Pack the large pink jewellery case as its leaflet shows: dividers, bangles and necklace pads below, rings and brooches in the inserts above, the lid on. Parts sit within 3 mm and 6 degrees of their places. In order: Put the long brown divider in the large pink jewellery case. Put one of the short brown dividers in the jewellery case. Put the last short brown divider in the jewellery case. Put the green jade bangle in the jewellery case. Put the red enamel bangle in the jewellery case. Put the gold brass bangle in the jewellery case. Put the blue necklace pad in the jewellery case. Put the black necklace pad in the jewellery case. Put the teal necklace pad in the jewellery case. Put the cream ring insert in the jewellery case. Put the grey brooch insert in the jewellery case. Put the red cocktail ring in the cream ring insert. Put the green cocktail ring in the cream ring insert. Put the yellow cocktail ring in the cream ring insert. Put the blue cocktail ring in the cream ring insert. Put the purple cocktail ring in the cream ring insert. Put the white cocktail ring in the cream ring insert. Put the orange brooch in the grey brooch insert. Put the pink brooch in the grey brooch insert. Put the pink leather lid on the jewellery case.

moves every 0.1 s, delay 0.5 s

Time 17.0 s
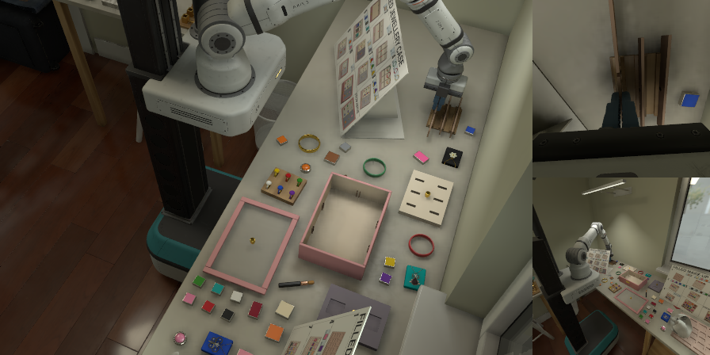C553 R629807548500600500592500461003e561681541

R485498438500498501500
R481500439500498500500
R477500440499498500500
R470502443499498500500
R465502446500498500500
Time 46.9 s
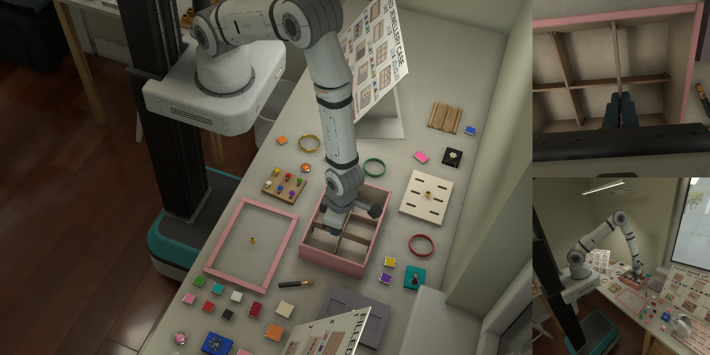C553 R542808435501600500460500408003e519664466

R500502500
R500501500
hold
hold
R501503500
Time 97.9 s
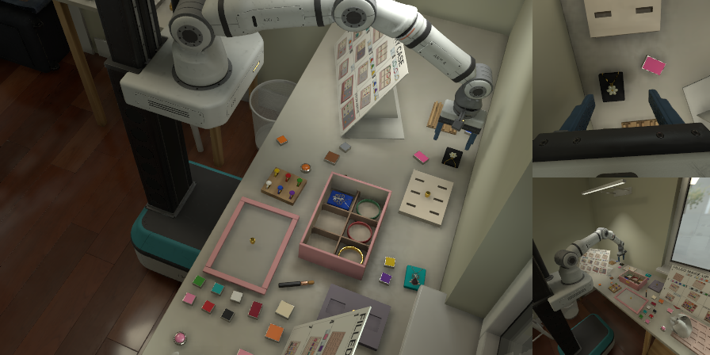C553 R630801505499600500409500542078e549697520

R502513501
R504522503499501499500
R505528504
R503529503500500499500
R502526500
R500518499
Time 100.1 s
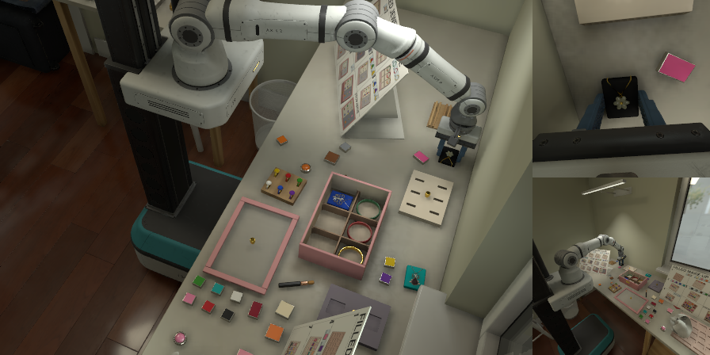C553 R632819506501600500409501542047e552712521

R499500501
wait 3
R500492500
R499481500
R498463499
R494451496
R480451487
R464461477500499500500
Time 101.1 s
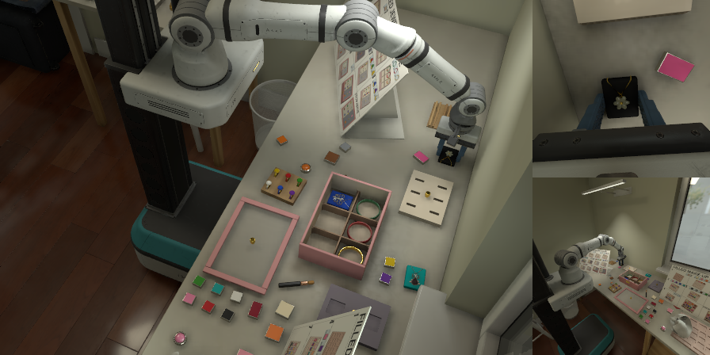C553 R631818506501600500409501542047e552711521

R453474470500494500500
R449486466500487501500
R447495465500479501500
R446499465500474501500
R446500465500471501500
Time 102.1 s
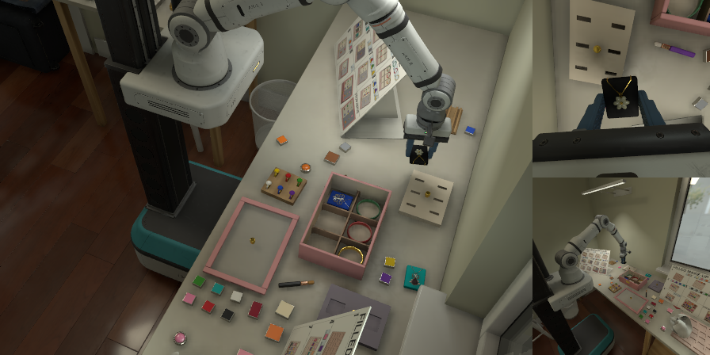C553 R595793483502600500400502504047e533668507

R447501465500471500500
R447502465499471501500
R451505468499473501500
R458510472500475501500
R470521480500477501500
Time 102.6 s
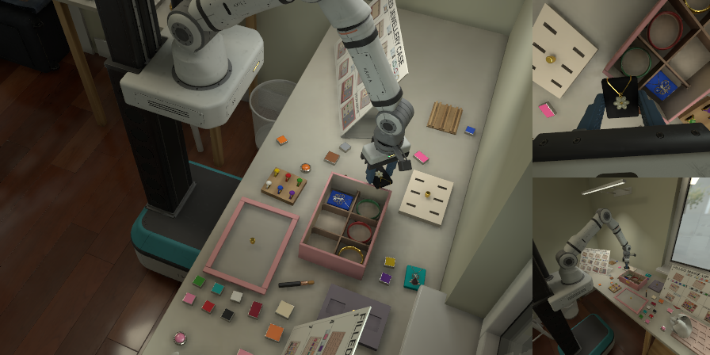C553 R566793464501600501412501452047e519659495

R483530488500479501500
R493530495499484500500
R498522498499490500500
R500511500500495500500
R501503501500498500500
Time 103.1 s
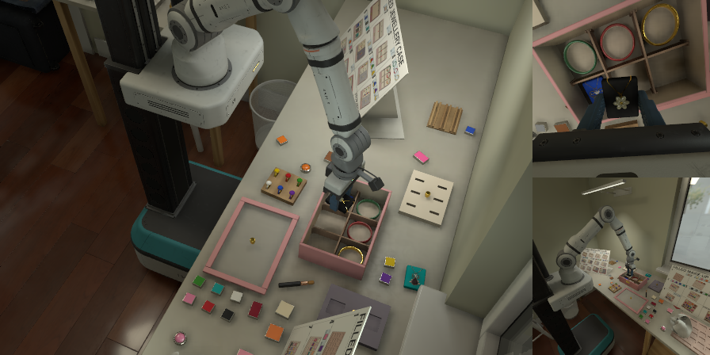C553 R542798449500600501445501417047e509659483

R500500500
hold
hold
hold
R500506501
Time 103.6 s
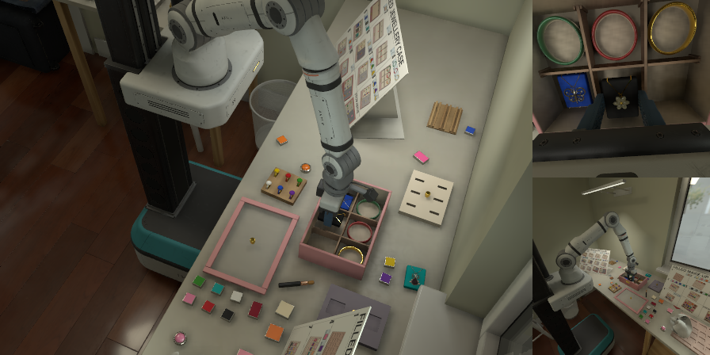C553 R541808447500600500460500408047e511666478

R501512501
R501518501
R501520500
R500516500
R500510500500500500515
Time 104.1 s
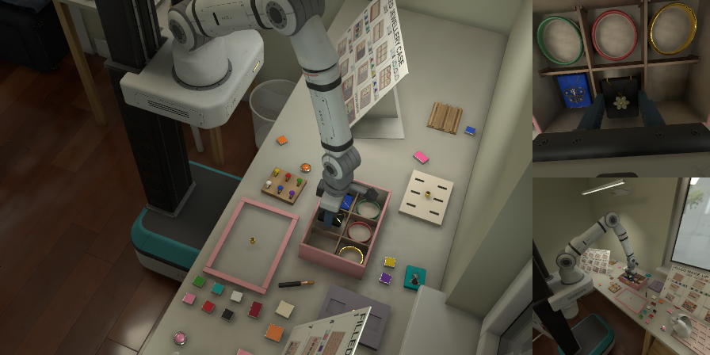C553 R540809447500600500460500408047e512666478

R500504500500500500505
R500501500
hold
hold
hold
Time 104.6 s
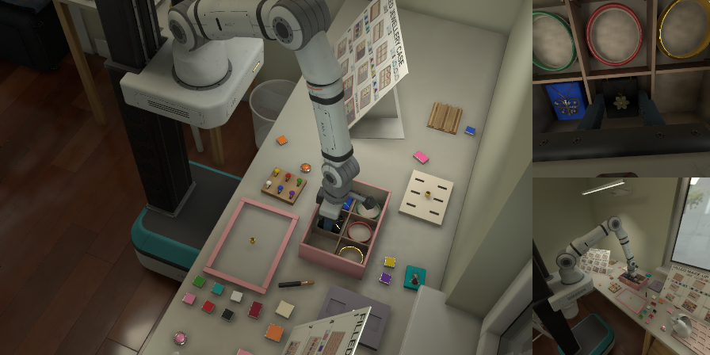C553 R541817447500600500460500408047e515673475

R500493500
R500484500
R500470500
R500461500
R503460497500498500500
R506467495500495500518
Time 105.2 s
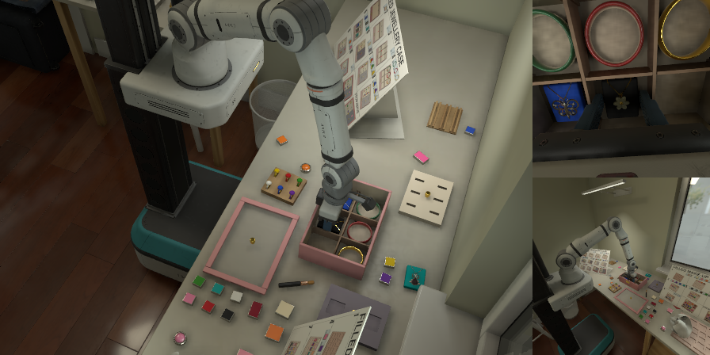C553 R541817448500600500460500408052e514672475

R514479488500487500500
R521490482501478500500
R526498478501472500500
R529500477500470500500
R529502477500469500500
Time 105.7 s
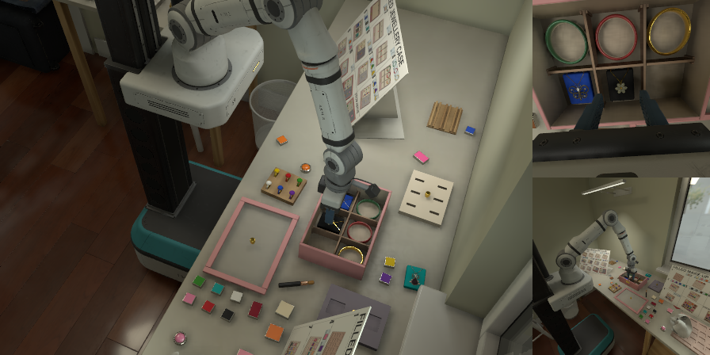C553 R542800447500600500462500407052e509660481

R529503476500468500500
R529504475500468499500
R530505476500468499500
R529505477500468499500
R529505476500469500500
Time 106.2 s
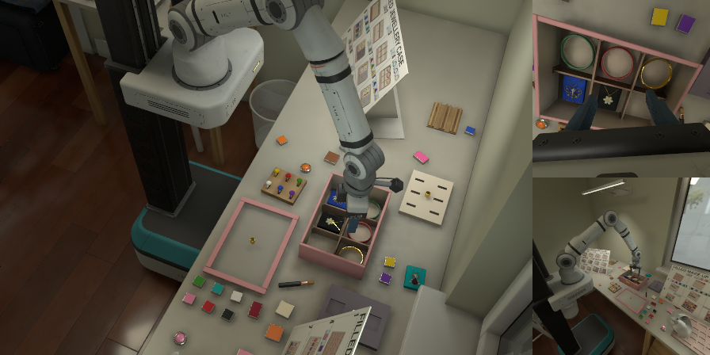C553 R554796436500600500506500400070e513667479

R529504476499469499500
R529505476499469499500
R528504477500470499500
R525504479500473500500
R518503485500480500500
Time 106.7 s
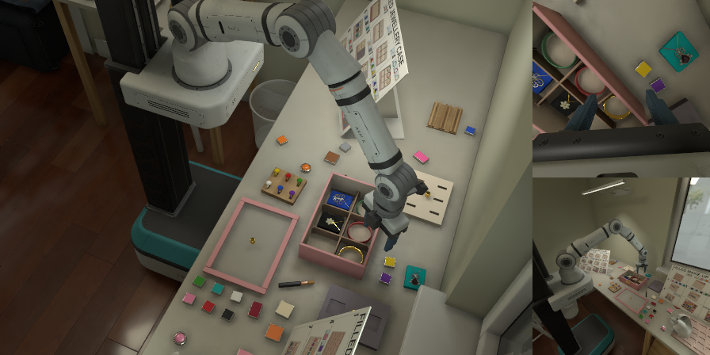C553 R571799422499600501566501425070e519682473

R511502491500488499500
R505500496499495499500
hold
R500500500500500500500
hold
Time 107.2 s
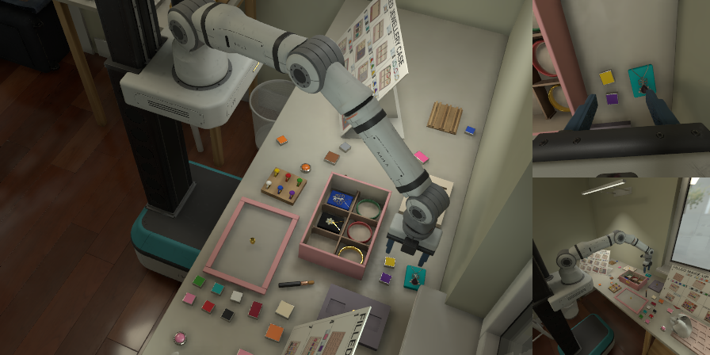C553 R584801411499600501594501466070e524702470

hold
R500499500
hold
hold
R502505499500500499500
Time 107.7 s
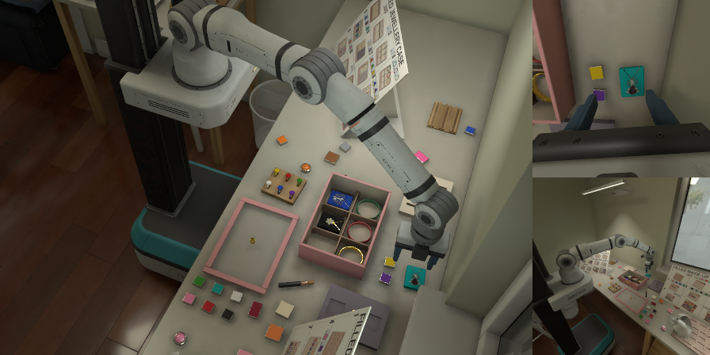C553 R586801410500600500596500471070e525705469

R504512498499500497500
R506522497499500496500
R507528496499500496500
R505529497499500497500
R503525498
R501518500
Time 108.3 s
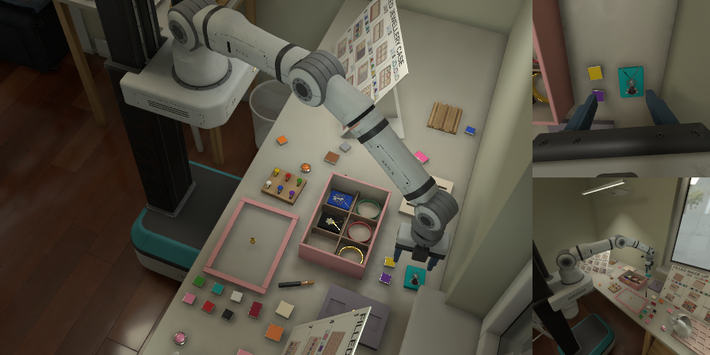C553 R587804409502600500596498471070e525707469

R500513500
R500506500
hold
hold
R500499500500500500467
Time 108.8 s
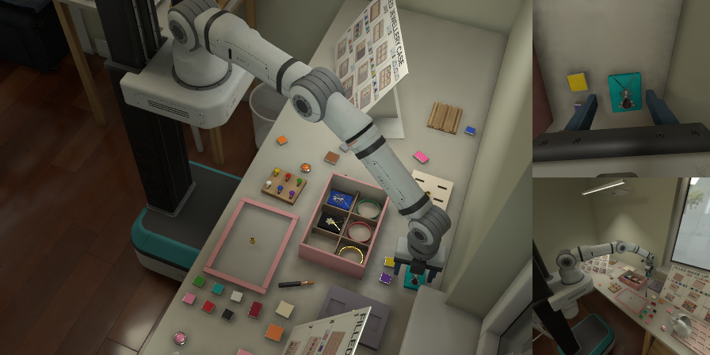C553 R589818408506600499595494471070e525718468

hold
hold
hold
hold
hold
hold
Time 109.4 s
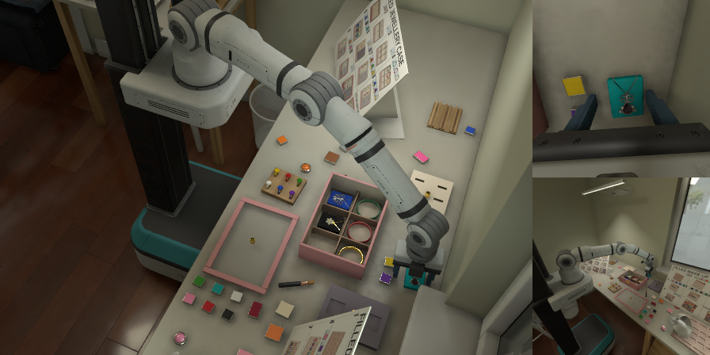C553 R589819408506600498595494471069e525720468

hold
R500493500
R500482501
R499466501500501500500
R497455501500504500500
R488456504500513500500
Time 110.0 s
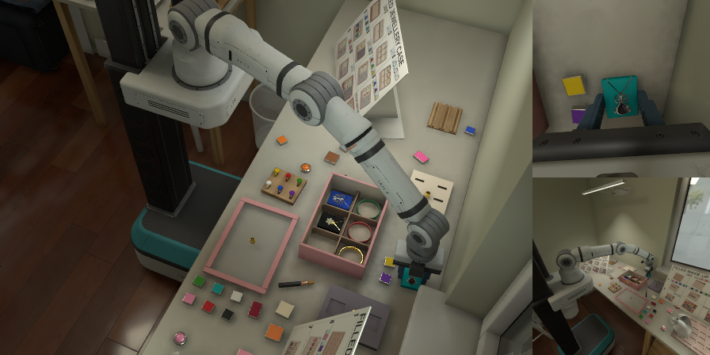C553 R589819408506600498595494471047e525720468

R477463509500523500500
R465473513501529500500
R458481516501532501500
R454489517501533501500
R453494518500532501500
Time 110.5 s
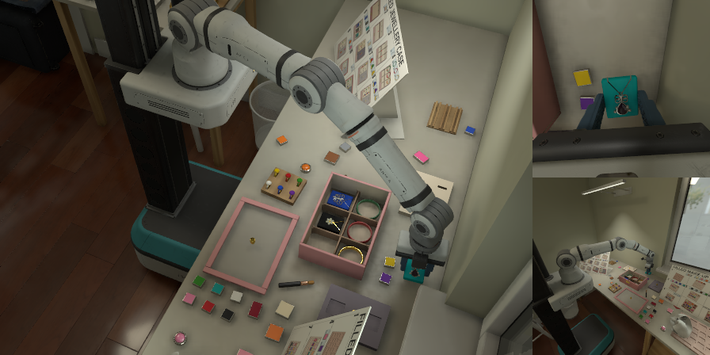C553 R588804408506600498594493466047e524702469

R452498518501532501500
R452500518501533501500
R451502518501533501500
R452503518501532501500
R455507517501531501500
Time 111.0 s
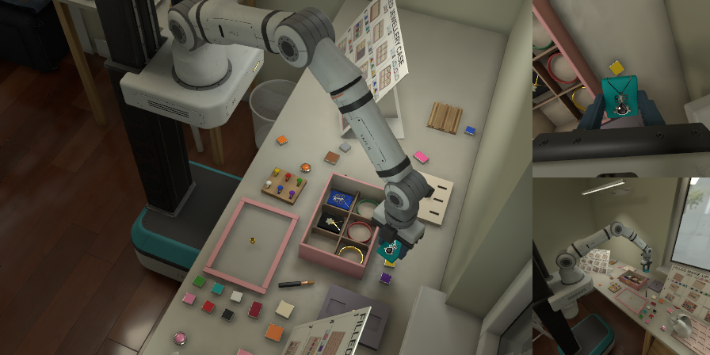C553 R565792417504600495557494418047e514674473

R461513515500530501500
R474522510500527501500
R488529505501524501500
R496527501501519501500
R499519500500512500500
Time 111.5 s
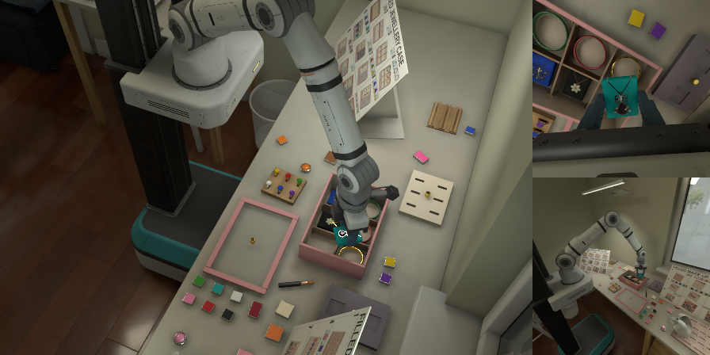C553 R540794427501600495500495400047e504662475

R500509501500506500500
R500502500500502500500
hold
hold
hold
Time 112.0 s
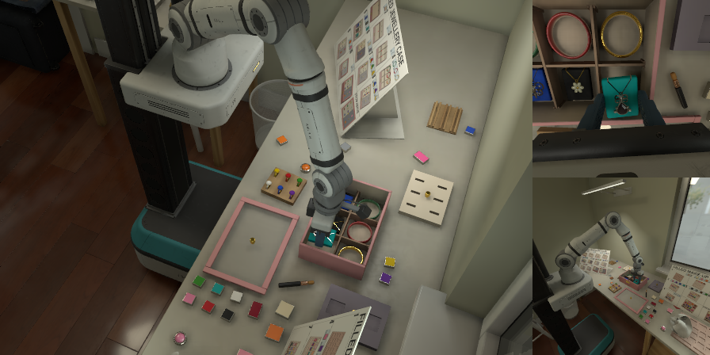C553 R533806430498600497463496407047e505668471

R500502500
R501505500
R501506500
R500505500
R499505499
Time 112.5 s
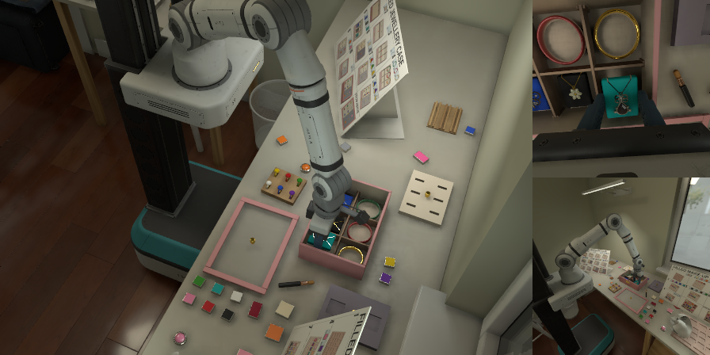C553 R533807430498600497460496408047e505668471

R499506498
R500511498
R500516499
R499516500
R500510500500500500515
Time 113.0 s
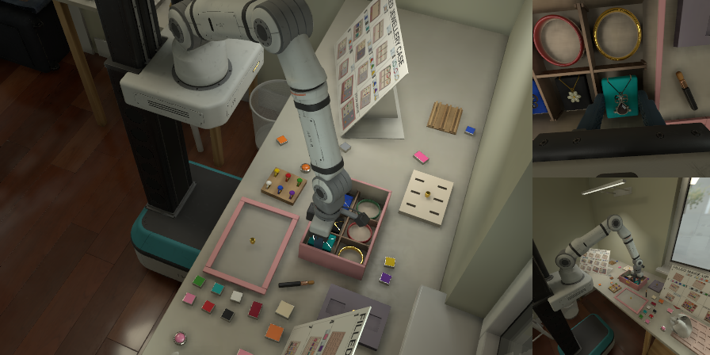C553 R533810430498600497460496408047e506670469

R500505500
hold
hold
R499500498500500499497
R499500498
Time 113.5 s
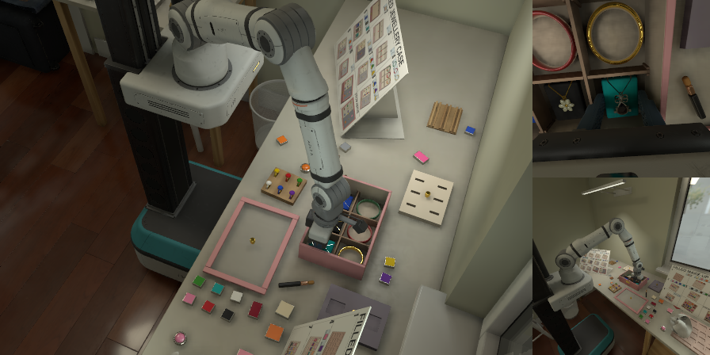C553 R533816429498600497460496408047e507676467

hold
hold
hold
hold
R500494500
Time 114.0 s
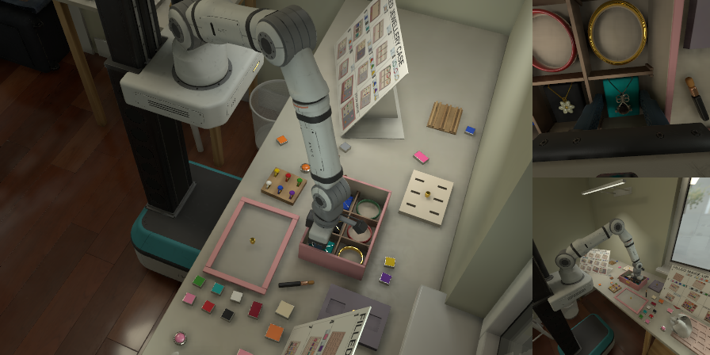C553 R533817429498600496460496408049e507676467

R500488500
R500478501
R500471502
R502463503
R507460505500501500485
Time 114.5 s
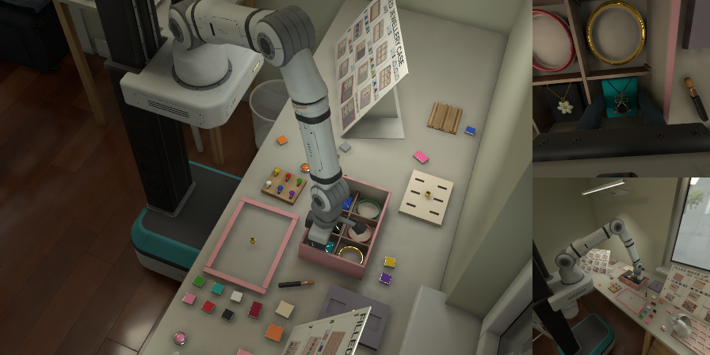C553 R533815429499600497460496408049e507675467

R524469513500505500500
R542482522500508500500
R554493528501510500500
R556499529501511500500
R556502530501512500500
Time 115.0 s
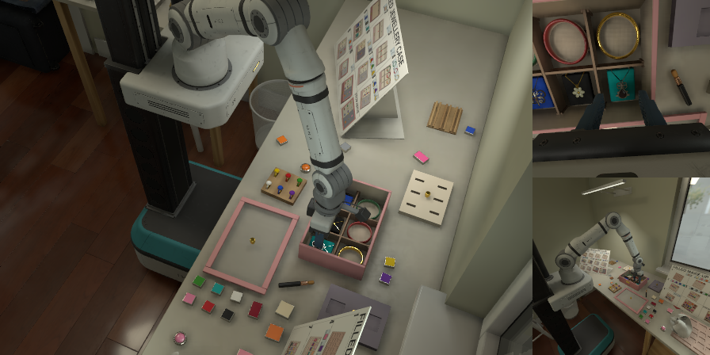C553 R534800430499600496460496409046e503663474

R556504530501512499500
R557504530501511499500
R556504529501511499500
R557504529500511499500
R556504529500511499500
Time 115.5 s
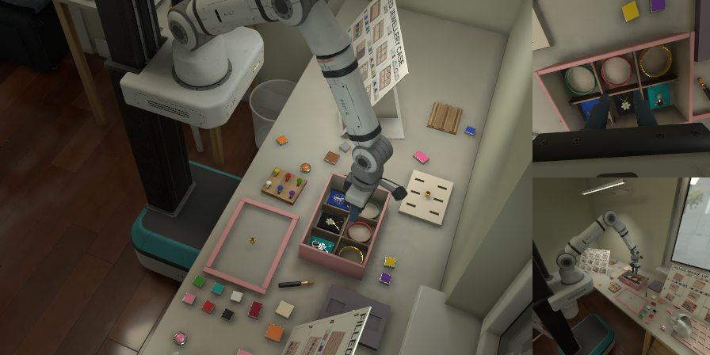C553 R561795444498600497443497418034e517665485

R554503529501511499500
R549503526501510499500
R537502519501507499500
R523502512500504499500
R510500505500502499500
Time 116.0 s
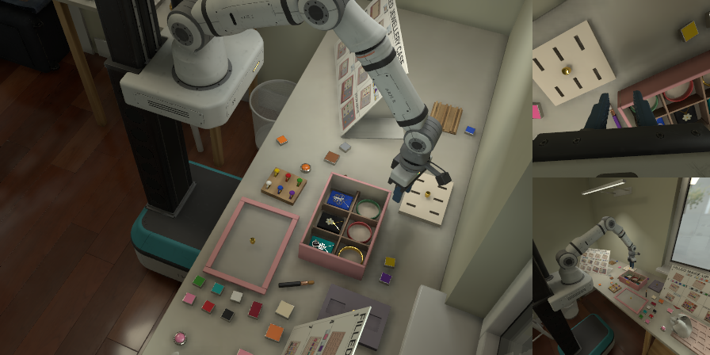C553 R592798460499600499427498431034e532676495

R503500501
R500500500
hold
hold
R500505500
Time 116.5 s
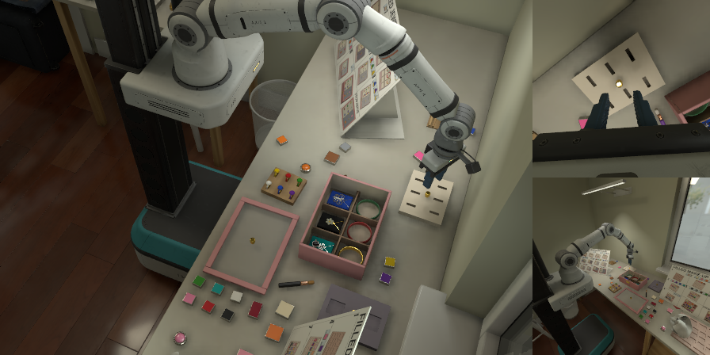C553 R609799469499600500420499440034e540686500

R500512500
R499521501
R499526501
R499527501
R501523500
R500517500
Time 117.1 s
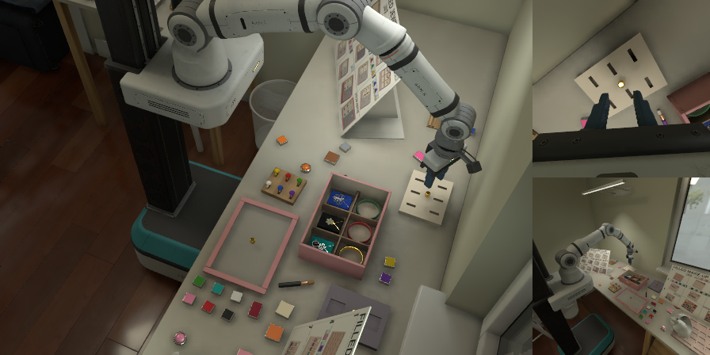C553 R609801469500600500420500440034e540688500

R499512500
hold
R500501500
R500500500500500500466
R500500500
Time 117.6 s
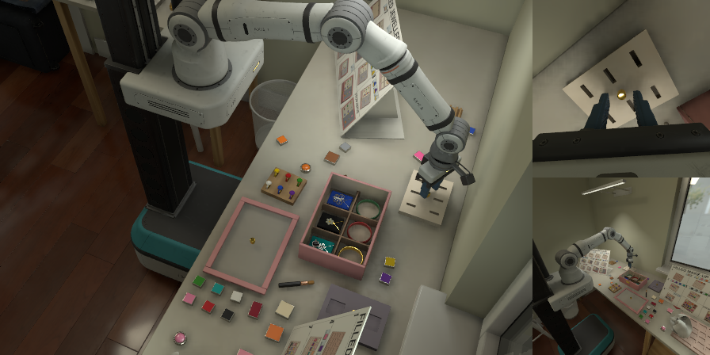C553 R609813469500600500420500440034e543696499

hold
hold
hold
hold
hold
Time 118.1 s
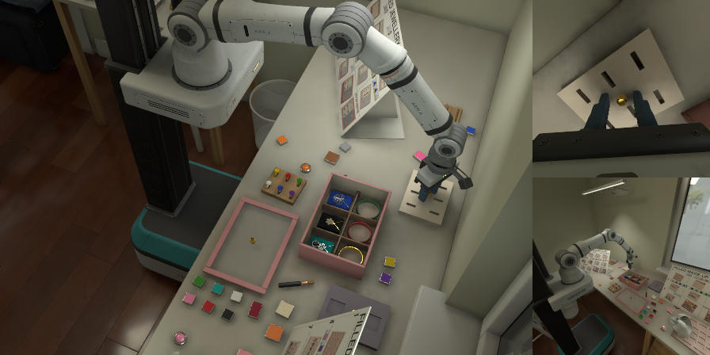C553 R609816469500600500420500440033e543698499

hold
R500492500
R500481500
R500465500
R498455500500501500500
R495455499500503500500
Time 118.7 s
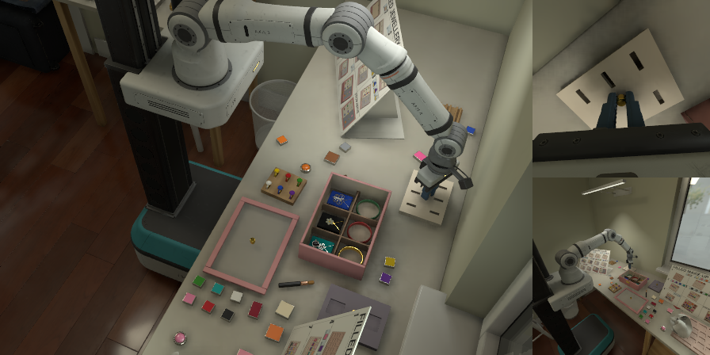C553 R609816469500600500420500440013e543698499

R489464498500507500500
R480478495500516500500
R470489492500524500500
R464496491500530500500
R461499491500532501500
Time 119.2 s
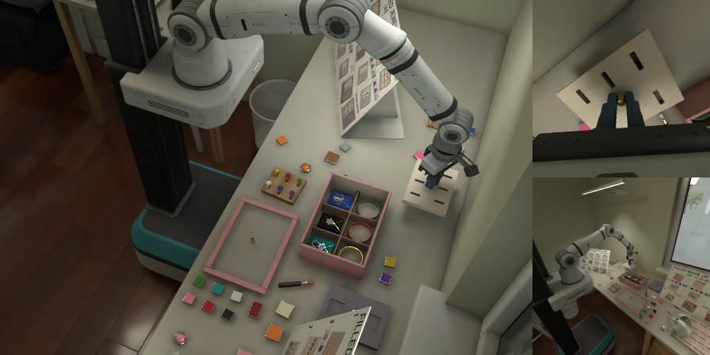C553 R608798469500600500419500442013e539684500

R460501491500533501500
R461503490500533500500
R461504490500533500500
R461505490500533500500
R461505490500533501500
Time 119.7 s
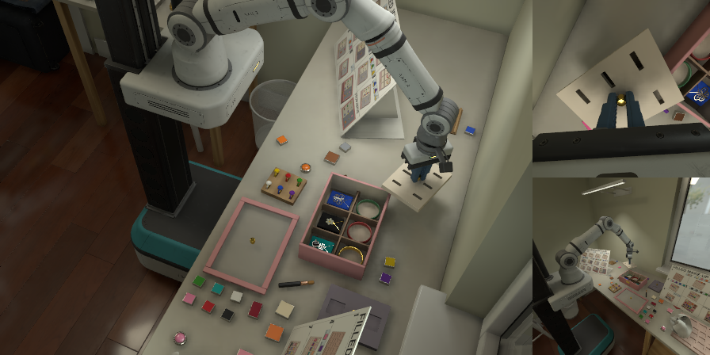C553 R592792465500600500401500483013e530671498

R461504491500533501500
R463504491500531500500
R466504492500528500500
R475503494500521501500
R484502496499513501500
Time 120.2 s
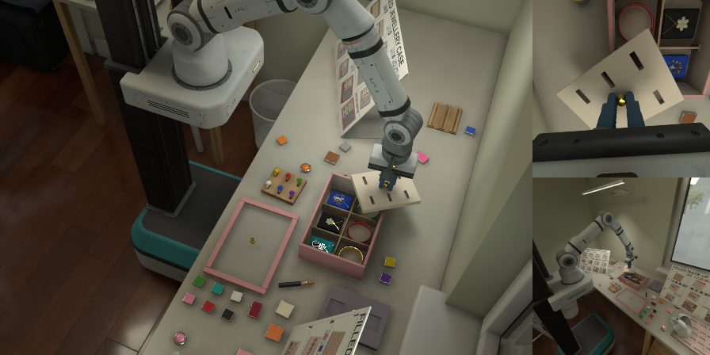C553 R569795459500600500413500549013e522663493

R493500498499506500500
R498499499500502500500
R500499500
hold
hold
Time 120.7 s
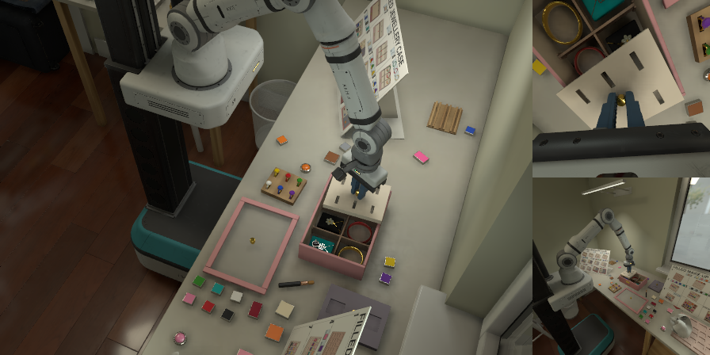C553 R556796456500600500437500578013e516660489

hold
R498500497
R497502495501500500500
R498507496
R500512499
R501513502
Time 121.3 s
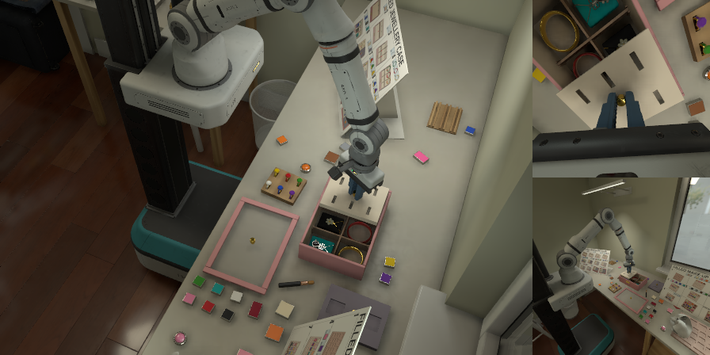C553 R556796456500600500439500579013e515660489

R501511502
R500506501500500499500
hold
hold
hold
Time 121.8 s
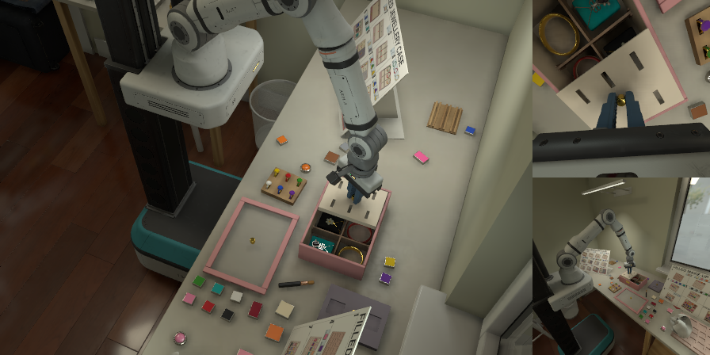C553 R555801455500600501439499579013e517663486

hold
hold
R500501500
R500503500
R500504500
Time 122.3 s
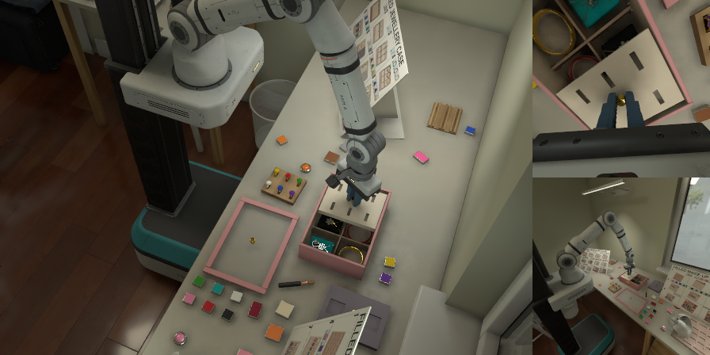C553 R555802455500600501439499579013e517664486

R500504500
R500504500
R500504500
R500504500
R500504500
R500505501
hold
